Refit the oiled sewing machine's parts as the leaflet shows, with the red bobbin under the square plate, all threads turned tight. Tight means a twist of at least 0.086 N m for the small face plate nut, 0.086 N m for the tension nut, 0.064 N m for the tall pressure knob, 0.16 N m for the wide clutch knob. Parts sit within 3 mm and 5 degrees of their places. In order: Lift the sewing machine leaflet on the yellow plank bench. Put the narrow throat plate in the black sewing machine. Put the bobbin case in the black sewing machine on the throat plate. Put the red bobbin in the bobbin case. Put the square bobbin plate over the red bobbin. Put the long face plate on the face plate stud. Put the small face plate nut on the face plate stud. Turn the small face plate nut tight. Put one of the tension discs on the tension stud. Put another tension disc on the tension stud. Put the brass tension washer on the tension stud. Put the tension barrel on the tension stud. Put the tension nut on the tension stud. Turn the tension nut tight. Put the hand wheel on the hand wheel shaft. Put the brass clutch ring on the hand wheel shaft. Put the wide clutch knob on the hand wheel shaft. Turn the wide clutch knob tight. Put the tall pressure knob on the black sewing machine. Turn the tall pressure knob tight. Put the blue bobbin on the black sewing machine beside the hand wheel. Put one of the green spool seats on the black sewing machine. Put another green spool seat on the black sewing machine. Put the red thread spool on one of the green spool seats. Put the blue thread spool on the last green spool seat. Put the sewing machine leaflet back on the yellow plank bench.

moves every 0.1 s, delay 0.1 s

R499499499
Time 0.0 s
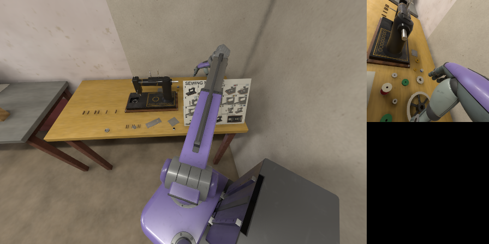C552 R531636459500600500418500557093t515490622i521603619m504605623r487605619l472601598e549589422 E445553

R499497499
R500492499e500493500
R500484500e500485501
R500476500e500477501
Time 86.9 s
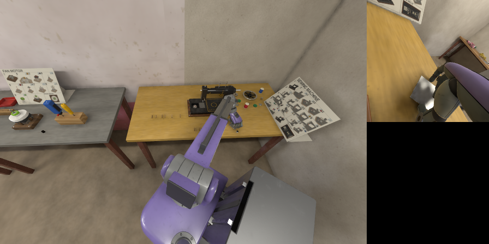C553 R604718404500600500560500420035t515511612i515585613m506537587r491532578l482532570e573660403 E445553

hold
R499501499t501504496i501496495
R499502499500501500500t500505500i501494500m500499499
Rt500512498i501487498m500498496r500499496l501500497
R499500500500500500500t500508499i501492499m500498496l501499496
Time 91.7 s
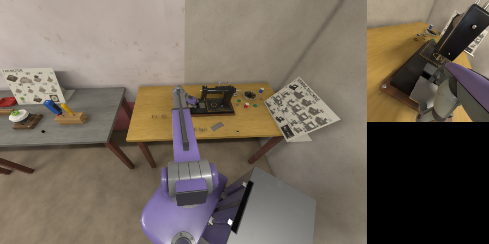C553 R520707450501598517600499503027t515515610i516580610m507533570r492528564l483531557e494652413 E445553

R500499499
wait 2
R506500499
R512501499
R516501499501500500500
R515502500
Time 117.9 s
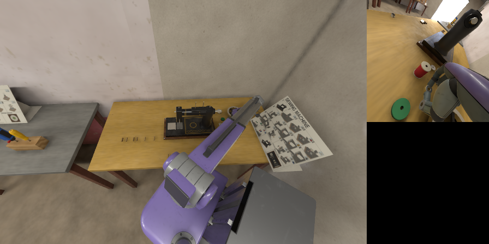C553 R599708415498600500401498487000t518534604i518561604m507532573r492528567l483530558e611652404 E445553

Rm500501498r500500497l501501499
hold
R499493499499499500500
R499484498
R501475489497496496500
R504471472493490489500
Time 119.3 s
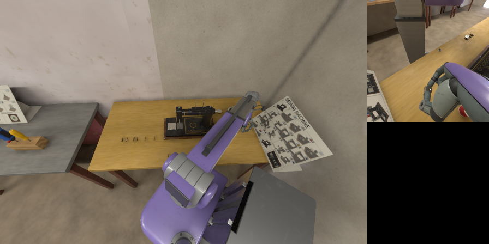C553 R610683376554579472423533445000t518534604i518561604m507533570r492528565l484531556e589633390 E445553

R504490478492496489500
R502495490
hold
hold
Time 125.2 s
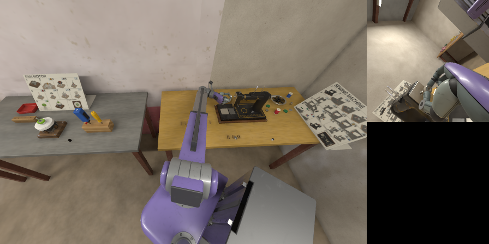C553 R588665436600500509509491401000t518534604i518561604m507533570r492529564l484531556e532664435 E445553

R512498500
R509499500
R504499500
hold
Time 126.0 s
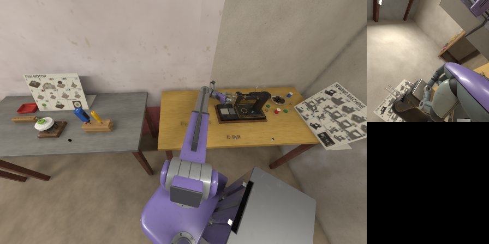C553 R593665437599500510510491401000t518534604i519561604m507533570r492529564l484532556e536664435 E445553

hold
hold
R500499499505500500500
R500499499511500500500
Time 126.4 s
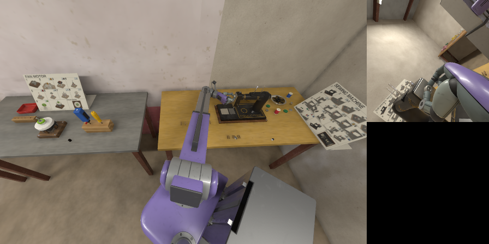C553 R595665437599500510510491401000t518534604i518561604m507533570r492529564l484532556e537664435 E445553

R500498500522500501500
R500498500533500502500
R500498500546500503500
R500498500557500504500
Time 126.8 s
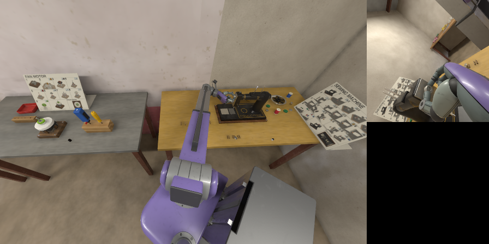C553 R595665437599498510510518402000t518534604i518561604m507533570r492529564l484532556e537658436 E445553

R500498500562500504500
R500498500563500504500
R500497500563499504500
R500497500564499504500
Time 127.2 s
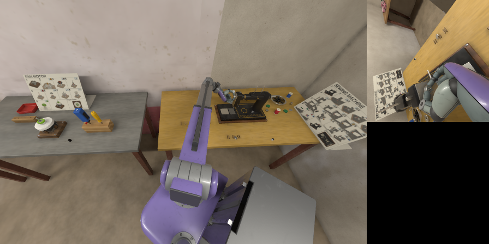C553 R595665437600496507508583445000t518534604i518561604m507533570r492529564l484532556e537641428 E445553

R500497499564499504500
R501497499564499504500
R501497498563499503500
R500498498563499503500
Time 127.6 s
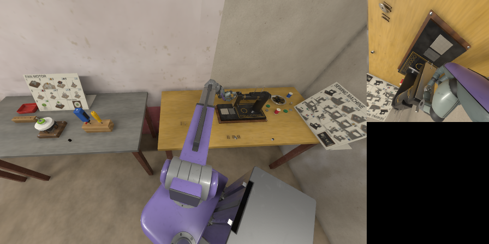C553 R595664437600496503503596528000t518534604i518561604m507533570r492529564l484532556e538635407 E445553

R500498498557499502500
R500498498551498502500
R500499498548498502500
R500499498546499502500
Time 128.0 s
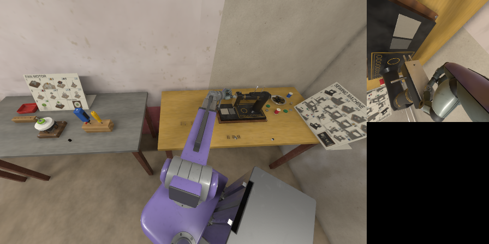C553 R595664437600499501500547588000t519534604i518561604m507533570r492529564l484532556e538642390 E445553

R501500498547500501500
R501500498551500501500
R500500499557499502500
R500499499562499502500
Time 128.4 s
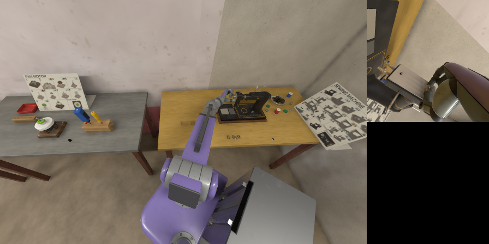C553 R595664436600502501499485599000t518534604i518561604m507533570r492529564l484532556e538655385 E445553

R500500499563500502500
R500500499564500502500
R500500500564501502500
R500500500564501502500
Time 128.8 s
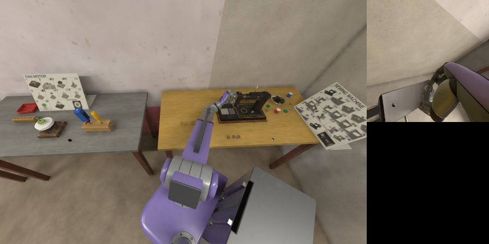C553 R595664436600505505502416554000t518534604i519561604m507533570r492529564l484532556e538672394 E445553

R500500500564501503500
R500500500564502503500
R500500500563502503500
R500500500556502503500
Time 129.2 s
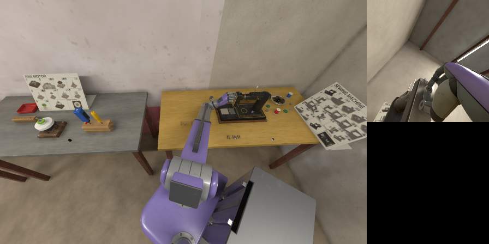C553 R595665436599504509507405471000t518534604i519561604m507533570r492529564l484532556e538680414 E445553

R500499500546502502500
R500499500529502502500
R500499500513501501500
hold
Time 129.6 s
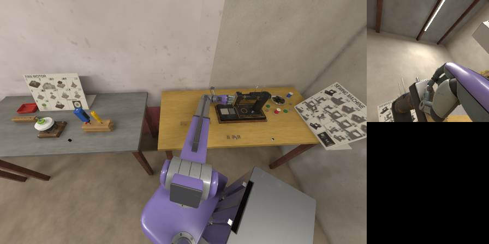C553 R595665436600502510509440420000t517534604i519561604m507533570r492529564l484532556e538675428 E445553

hold
R500499499500501500500
R499499499500503499500t500503499i500497499r500500499
R498499499498504498500t500499500i500501500r500500501
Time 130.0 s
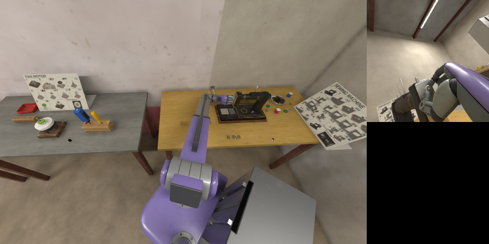C553 R595665436600501510509443418000t517534604i519561604m507533570r492529564l484532556e538674429 E445553

R498499499492503498500r499500500
R499499498484502499500r500500499
R499498498468501498500t500499500i500501500r500500499
R499498498452500497500t500498500
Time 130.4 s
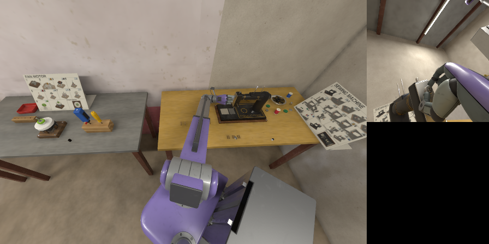C553 R595665436600500506504431428000t517533604i518562604m507533570r492529565l484531556e538677429 E445553

R499498498443499497500t500496500i500503500
R500498498440500497500
R499497499440500496500m500500502r500500501l500500501
R499498500439499496500t500500499m500501508r499501507l499500506
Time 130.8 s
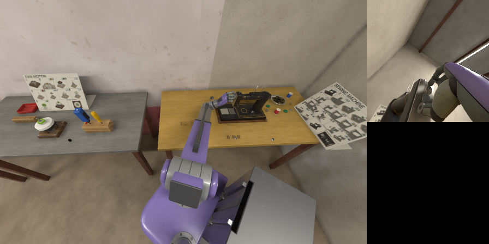C553 R595665436600501505501400494005t518529604i518565604m507533570r492529565l484531556e539681412 E445553

R499498499440499496500t500501500i499500501m499501511r499501506l499500510
R499498499440499497500t500501500m499502511l499500506
R499498500440499497500m499503508r500501503l500501507
R499498500440499497500m500503506r500501503l500501506
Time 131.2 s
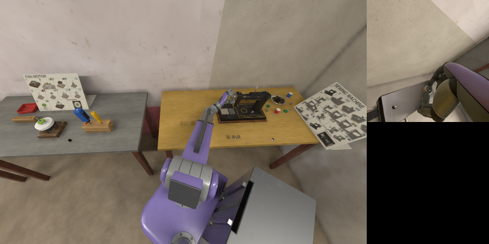C553 R595664436600500505497427568006t518529604i518566605m506534582r492530572l482531564e539673392 E445553

R499499500443499497500m500501503r500501503l500500504
R499499500446500498500m500501502r500501503l500501503
R499499501450500498500
R499499501453499499500i500501500r500500502l500501502
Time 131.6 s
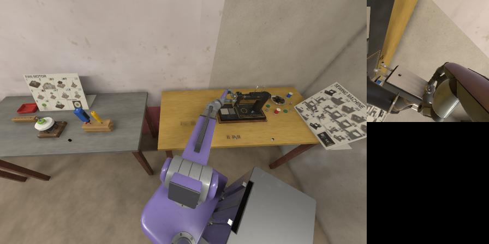C553 R595664436600499504496495600006t518530604i518566605m506536586r492531577l482532569e539656384 E445553

R499498501455499498500
R499499501454499498500
R498500502453500498500
R499501501450500498500
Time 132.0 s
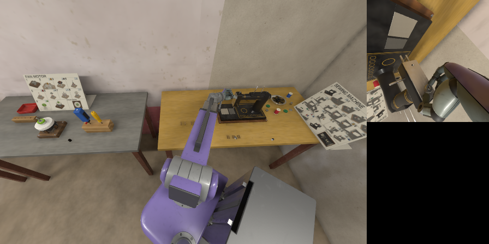C553 R595664437600499506496554584007t518530604i518566605m506536586r492531578l482532570e538642388 E445553

R499501501445500498500
R499501500441500498500
R499501500440501498500
R499501499440501497500
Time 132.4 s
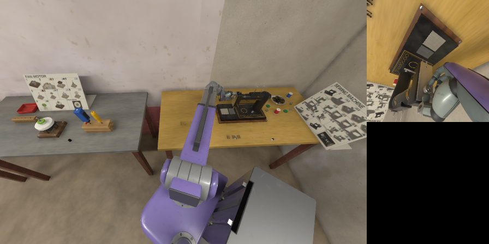C553 R595664437600499507499597525007t518530604i518566605m506536586r492531578l482533570e538634404 E445553

R499501499440501497500
R500501499440501496500
R500500499440502496500
R500500498446502496500
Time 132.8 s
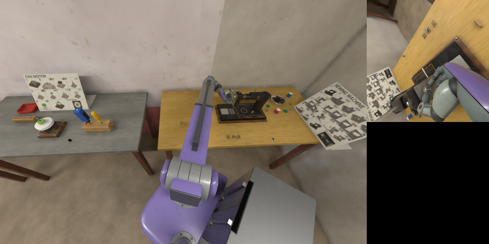C553 R595665437600501507503585447007t518530604i518566605m506536586r492531578l482533570e538637425 E445553

R499500498455501496500
R500500498470501497500
R499499499485501498500
R500499499
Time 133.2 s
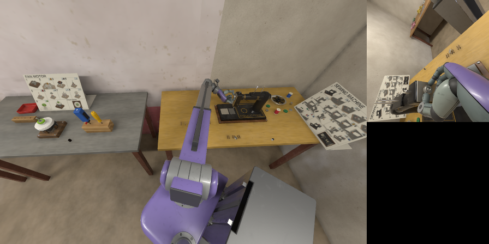C553 R595665437600501506505545411007t518530604i518566605m506536586r492531578l482533570e538650436 E445553

hold
hold
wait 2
Rt500504500i500497500
Rt500505500i501495499
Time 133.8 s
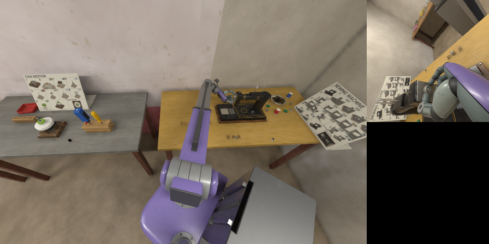C553 R595665437600500506505544410007t518530604i518566605m506536586r492531578l482533570e538651436 E445553

R499499499501500500500i501495499
Rt500498500i501495499
R499499499502500500500t500500499i500498499
R500499499505500500500t501505497i501494497m500498497r500499496l501499497
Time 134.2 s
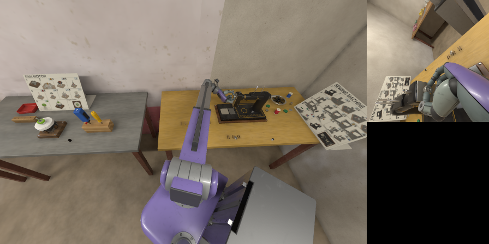C553 R595665437600500506505545411003t517532604i519562605m506536586r492531578l482533570e538651436 E445553

R499498500511500500500t501509495i501492495m500498496l502499496
R499498500521500501500t501506497i501494497m500498496r500499496
R499498500537500502500t501508497i501493496m500498496r500499496l502500496
R499498500553499503500i502492496m500498496r500499496l501499496
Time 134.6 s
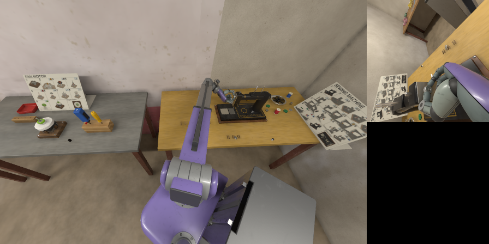C553 R596666434600500506505562422000t518533604i519561604m506534582r492530574l483531566e539649431 E445553

R499498500562499504500m500499496r500499496l501499496
R500497500564499504500t501509495i502490495m500499496r500499496l501499496
R500497500563500504500t500510495i501490494m501499496r500499496l501500496
R500497499564500504500m501499496r500499496
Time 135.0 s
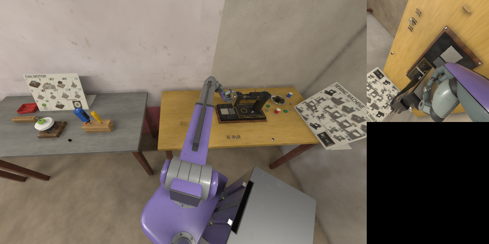C553 R595665437600499505501600492000t518534604i519561604m506533577r492529570l484530561e538635419 E445553

R500498499565499503500t500510495m500499496r500499496l500500498
R500497499563499503500m500500496r500500496l500500498
R500498499556498503500
R500498499549498502500
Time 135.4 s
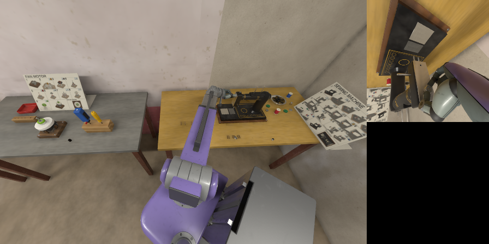C553 R595664437600500504497571571000t518534604i518561604m507532572r492528566l483530557e538636397 E445553

R500498498545499502500m500501498r499501497
R500499498544499502500
R500499498544499502500
R499499499547499502500
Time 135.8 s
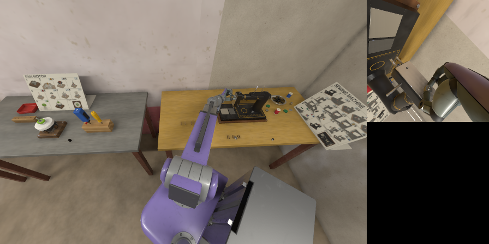C553 R595664436600500505495517598000t519534604i518561604m507533570r492529564l483531556e539647385 E445553

R500499499553500503500
R500499499558500503500
R500499499562500502500
R499499499564500502500
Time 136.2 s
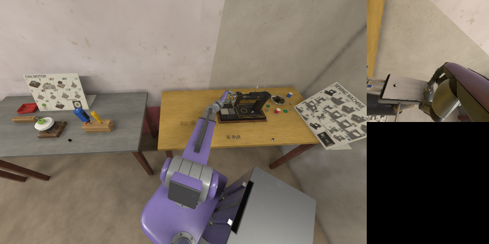C553 R595664436600501505496447585000t518534604i518561604m507533570r492529564l483531556e539662385 E445553

R500499499564500502500
R500500499565500503500
R500500499565501503500
R500500500565502503500
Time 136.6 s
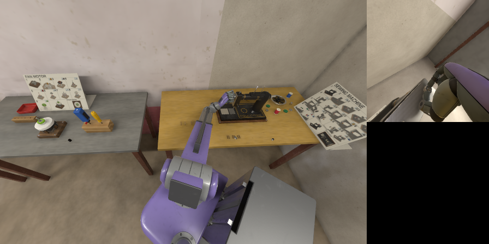C553 R595665436600501508500401515000t518534604i518561604m507533570r492529564l483531556e539679400 E445553

R500499500565502503500
R499499500561502504500
R499499500552502503500
R499499499538502503500
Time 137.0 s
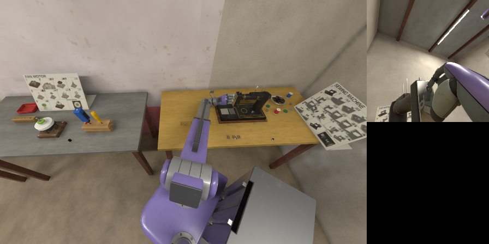C553 R595665436600500508505423436000t518534604i518561604m507533570r492529564l483531556e539680422 E445553

R499499499521502502500
R499499499508501501500
hold
hold
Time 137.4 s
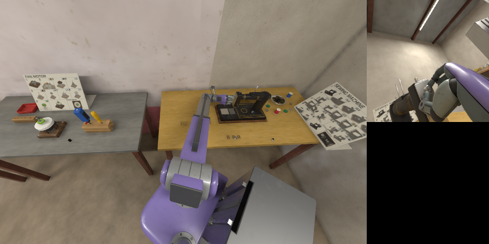C553 R595665436600500506505442418000t518534604i518561604m507533570r492529564l483531556e538675431 E445553

Rt500507496i501493497r500500499
R499498499499500500500t500502499i500498499
R499498499493500500500t500499500i500501500r499500500l499500500
R500498498484500499500r499500500l499500500
R500498498467500498500t500499500r500500499l501500500
R500498498452500497500t500499500i500501500r501500500l501500500
